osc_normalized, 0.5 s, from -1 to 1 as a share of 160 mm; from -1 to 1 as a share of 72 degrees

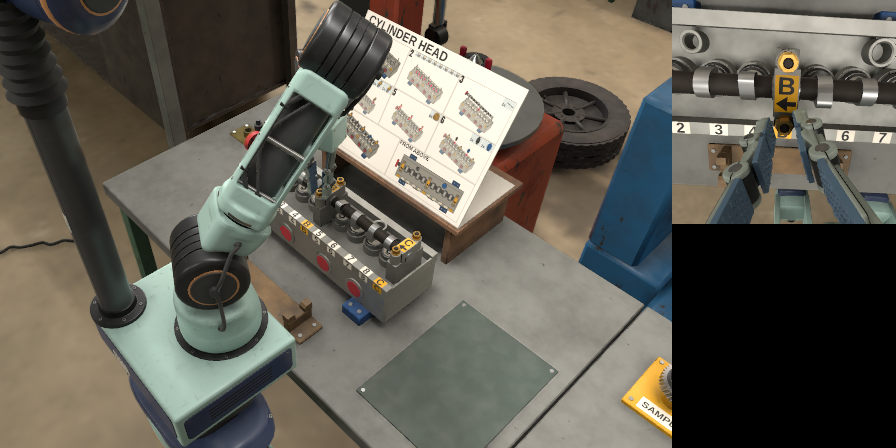R 386 180 216, 0 0 -100, 34 -94 0, 21. Base. Camera -250 -600 1120, 46 53 -71, 75 -66 0

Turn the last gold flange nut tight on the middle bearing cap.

[0.001, -0.001, 0.001, -0.001, 0.000, 0.124, 0.69, 0.000, 0.000, 0.000]
